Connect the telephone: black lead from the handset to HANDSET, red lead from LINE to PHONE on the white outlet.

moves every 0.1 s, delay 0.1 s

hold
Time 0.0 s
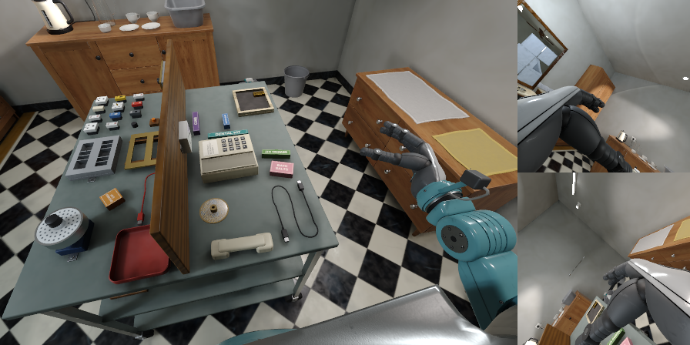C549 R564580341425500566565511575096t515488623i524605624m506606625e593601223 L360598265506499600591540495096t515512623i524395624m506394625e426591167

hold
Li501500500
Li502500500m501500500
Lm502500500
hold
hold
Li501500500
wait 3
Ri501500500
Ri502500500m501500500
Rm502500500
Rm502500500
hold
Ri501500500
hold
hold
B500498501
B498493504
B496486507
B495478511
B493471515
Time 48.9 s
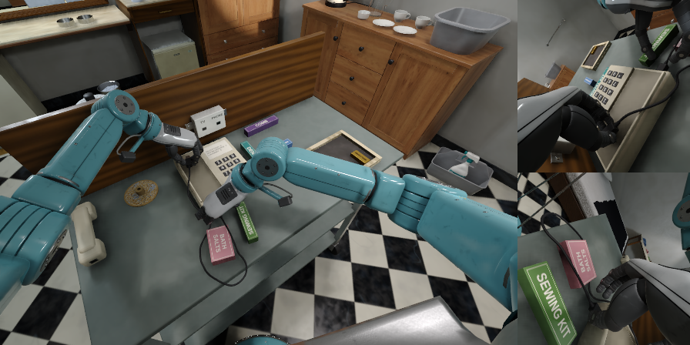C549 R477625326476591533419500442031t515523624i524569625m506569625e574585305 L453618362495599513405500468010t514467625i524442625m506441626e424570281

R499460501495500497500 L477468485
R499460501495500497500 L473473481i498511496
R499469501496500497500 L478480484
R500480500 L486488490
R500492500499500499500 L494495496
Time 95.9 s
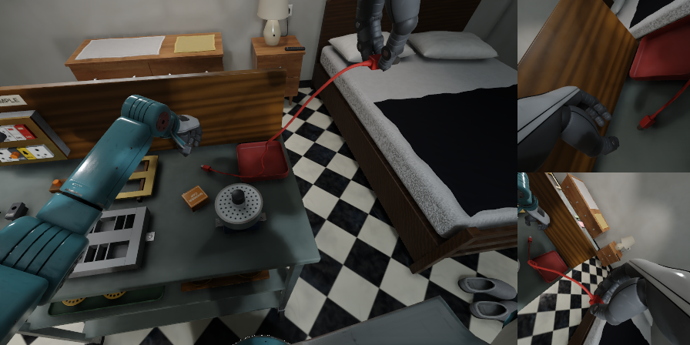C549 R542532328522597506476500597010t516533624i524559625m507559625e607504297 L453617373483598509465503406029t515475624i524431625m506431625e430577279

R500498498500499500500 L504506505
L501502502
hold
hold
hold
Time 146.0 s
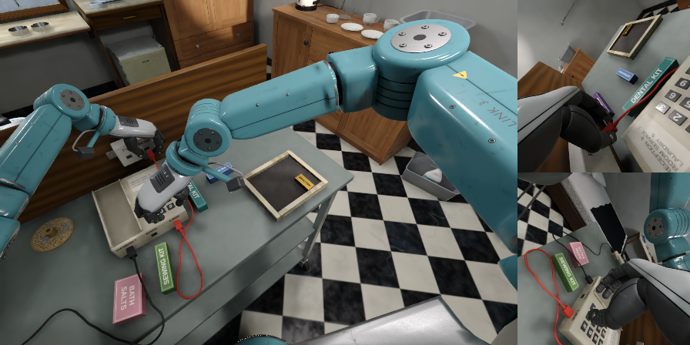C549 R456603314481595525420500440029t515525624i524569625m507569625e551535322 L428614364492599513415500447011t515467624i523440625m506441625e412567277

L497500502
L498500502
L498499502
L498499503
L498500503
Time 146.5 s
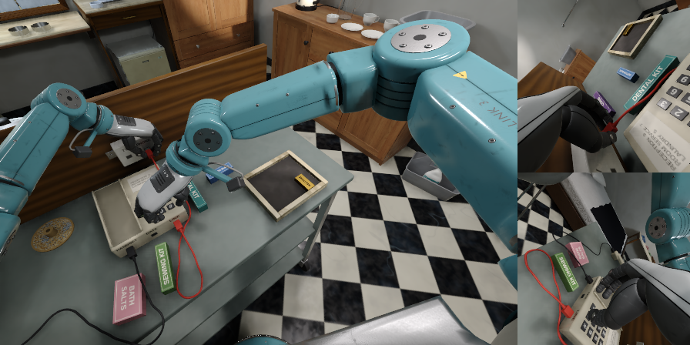C549 R456603314481595525420500440029t515525624i524569625m507569625e551536322 L426613365493599514415501448011t515467624i523440625m506441625e412566278

L498500503
Lt500486496i499507498
Lt500484494i499508497m500508496
Lt500482494i499509497m500509496
Lt500481493i499510497
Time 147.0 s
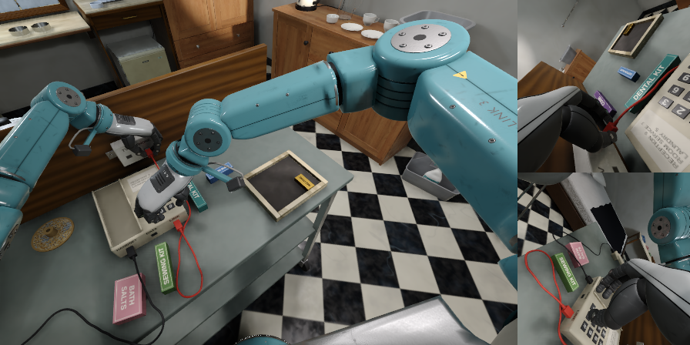C549 R456603314481595525420500440029t515525624i524569625m507569625e551536322 L426613365493599513415501448011t516467624i523440625m506441625e414565279

L499500502
L499500503496500505500
L500500505493500509500
L499499504
L497499503501500501500
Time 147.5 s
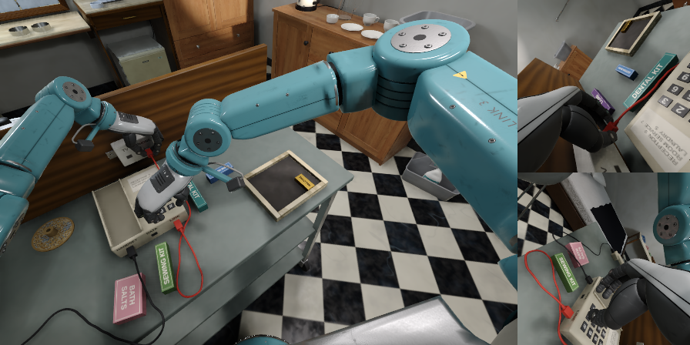C549 R456603314481595525420500440029t515525624i524569625m507569625e551536323 L426614366487599508415493448011t517467624i524440625m507442625e418560283

L496500501504500496500
L496500501506500494500
L496499500506500493500
L496500500506499493500
L497500500506499493500
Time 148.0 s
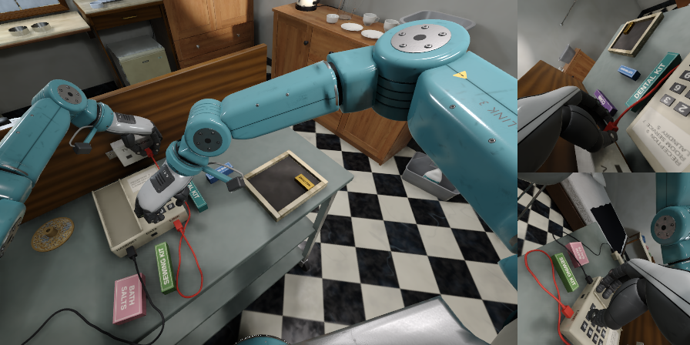C549 R456603314481595525420500440029t515525624i524569625m507569625e551536322 L425613366494599514415502448011t517467624i524440625m507442625e414563280

L497500500506500494500
L497500502502500499500
L498499503497500504500
L499499503495500506500
L499500503496500506500
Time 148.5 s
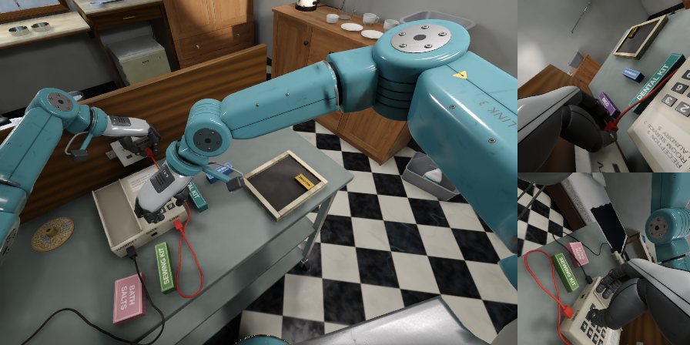C549 R456603314481595525420500440029t515525624i524569625m507569625e551536323 L425613366498598518415508448011t517466624i524440625m507441625e413566279

L498500503
hold
Lt498482494i498511496
hold
Lt498487496i498508497m499507497
L499500501t499495499i499503499m500503499
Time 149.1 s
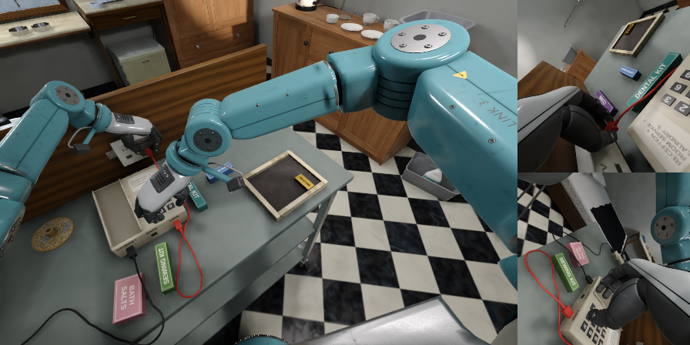C549 R456603314481595525420500440029t515525624i524569625m507569625e551536323 L425613367494599514415502448011t517466624i525440625m507441625e415563281

L500500501t500500499i500499500m500499500
L501501500t500501500i500498500m500498500
L501501499499500500500t500501500i500498500m500498500
L502501498t500502500i500498500m500497500
L503500497500500501500t500502500i500497500
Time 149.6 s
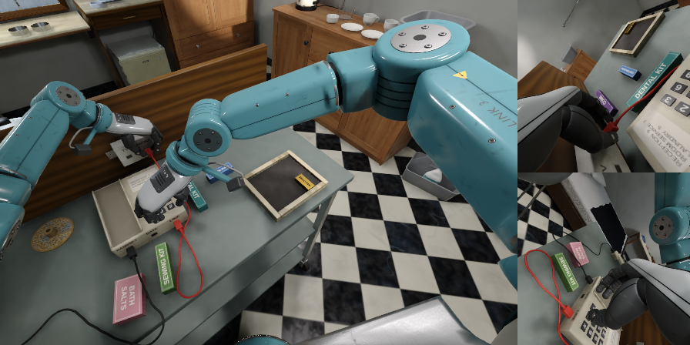C549 R456604314481595525420500440029t515525624i524569625m507569625e551536322 L425614366493599514415502447015t517469624i524438625m507439625e415564280

L503501496504498503500t500502499i500498500m500498500
L503502495508495505500
L504502494509494507500t499500500m500498500
L505502494510495507500m499498500
L505502494510495507500t498500501e486514481
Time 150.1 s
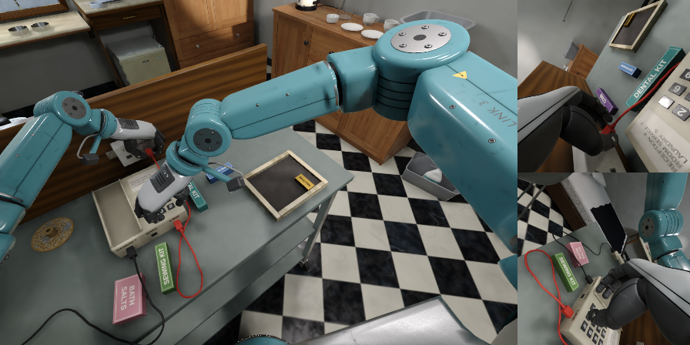C549 R456603314481595525420500440029t515525624i524569625m507569625e551536322 L427614364485596522418500443020t517471624i524435625m507437625e409572272

L504502495509495507500
L502501497i499500500
hold
L500500500500500500500
L500500500
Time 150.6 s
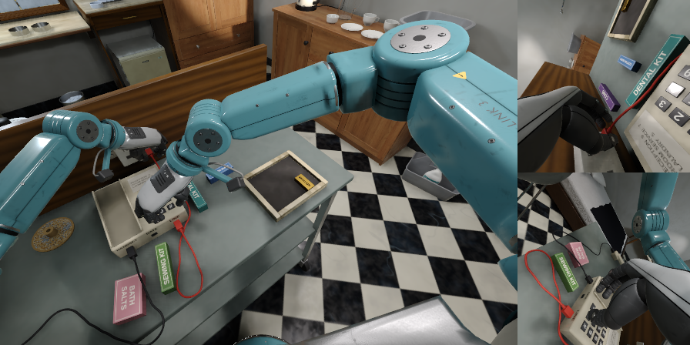C549 R456604314481595525420500440029t515525624i524569625m507569625e551536322 L428615363475591532422500438021t515471625i524435625m506435625e404577266

Lt503493500i498505500m498494500
Lt503491500
Lt503490500i498505500m498494500
Lt502491499i499507499m499495500
Lt501488497i499508498
Lt501485495i500508498
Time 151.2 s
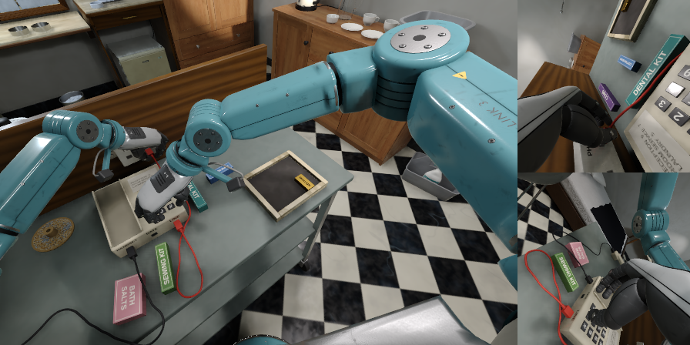C549 R456604314481595525420500440029t515525624i524569625m507569625e551536322 L428615363475592532422500438012t519462625i521441625m504428625e404577266

Lt500485495i499510497
Lt500485495i499510496
Lt499486495
Lt499488496
Lt500491496i500511496
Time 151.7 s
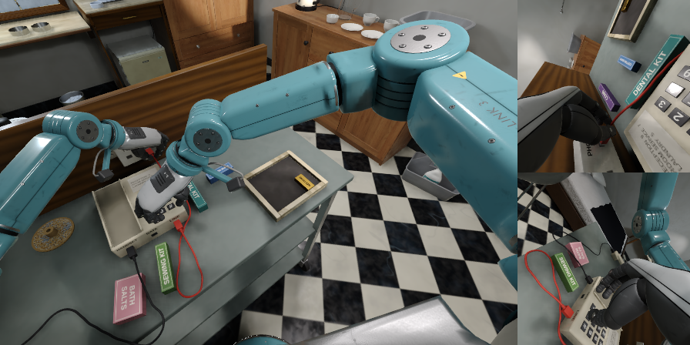C549 R456604314481595525420500440029t515525624i524569625m507569625e551536322 L428615363475592532422500438009t519458624i521442625m504426625e404577266

Lt501493497
hold
hold
L499500502
L497500504
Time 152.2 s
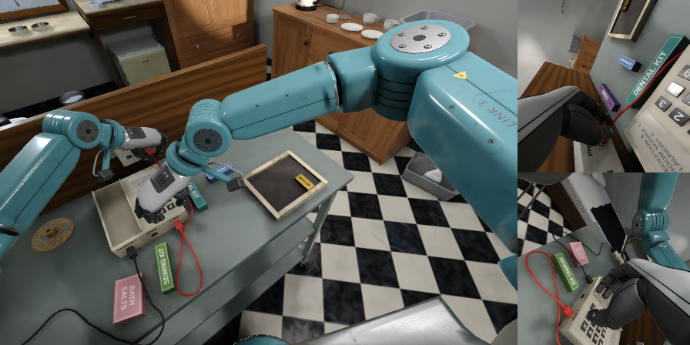C549 R456604314481595525420500440029t515525624i524569625m507569625e551536322 L428615363475591532422500438010t520459624i522443625m504426625e404577266

L494499506
L492499507501499501500
L491499509
L489499510
L488499510501497501500t492497499
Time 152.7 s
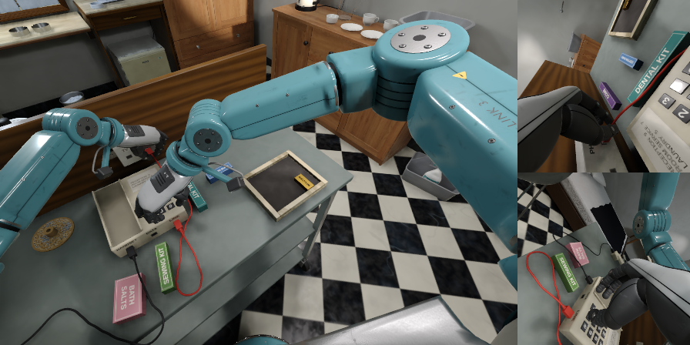C549 R456604314481595525420500440029t515525624i524569625m507569625e550536323 L427614365475592531422500437010t525460624i523443625m504426625e405576268

L486500511502494501500t487495498
L486500511502491501500t487493498
L486500510502489501500t487492497i498507497
L498503503500500500500
Lt490493498
